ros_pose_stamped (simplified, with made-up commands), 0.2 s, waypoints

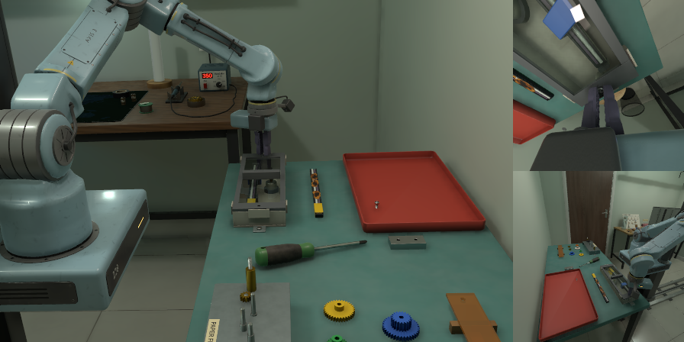R 427 383 53, 1 0 -100, -90 44 -1, 7. Base. Camera 481 -853 498, -6 93 -37, 100 4 -5
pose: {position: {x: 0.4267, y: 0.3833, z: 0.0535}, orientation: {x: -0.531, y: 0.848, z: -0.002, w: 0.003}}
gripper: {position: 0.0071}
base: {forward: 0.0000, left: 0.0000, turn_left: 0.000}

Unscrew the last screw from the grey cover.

pose: {position: {x: 0.4278, y: 0.3842, z: 0.0525}, orientation: {x: -0.732, y: 0.681, z: -0.005, w: 0.001}}
gripper: {position: 0.0000}
base: {forward: 0.0001, left: 0.0000, turn_left: 0.000}
